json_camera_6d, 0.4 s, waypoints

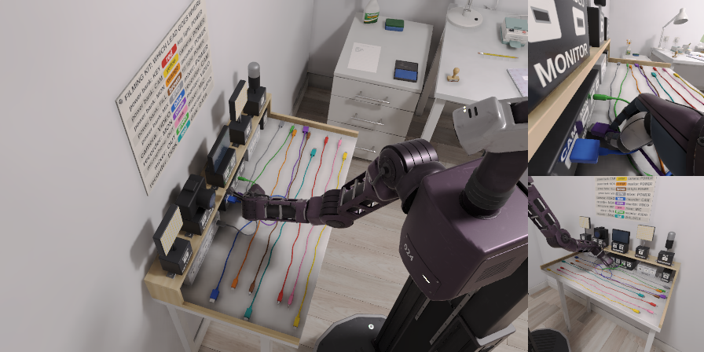R -64 70 1539, -46 27 85, 59 -62 52, 0, tips 13 30 104, 13 49 105, 6 37 56, -9 35 50, -18 34 45. Base. Camera 2048, 0 -62 -78
{"arm": {"position": [-0.064, 0.070, 1.539], "rotation": [-0.663, -0.738, -0.125, 0.592, -0.619, 0.515], "gripper": 0.000, "thumb": [0.013, 0.030, 0.104], "index": [0.013, 0.049, 0.105], "middle": [0.006, 0.037, 0.056], "ring": [-0.009, 0.035, 0.050], "little": [-0.018, 0.034, 0.045]}, "base": [0.000, 0.000, 0.000]}

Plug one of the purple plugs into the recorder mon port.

{"arm": {"position": [-0.064, 0.070, 1.540], "rotation": [-0.663, -0.738, -0.125, 0.592, -0.620, 0.515], "gripper": 0.000, "thumb": [0.014, 0.042, 0.099], "index": [0.015, 0.037, 0.100], "middle": [0.005, 0.037, 0.055], "ring": [-0.008, 0.035, 0.049], "little": [-0.018, 0.034, 0.044]}, "base": [0.000, 0.000, 0.000]}
